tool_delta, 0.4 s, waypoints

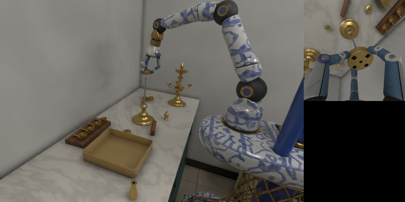R -5 223 991, -18 98 5, -96 -19 19, 58, tips 0 -22 145, 40 22 146, -38 22 146. Base. Camera 555, 3 39 92, 100 -7 0

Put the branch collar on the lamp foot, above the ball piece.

R508489507500500500485t500514494i461487485m539487484 B501500500
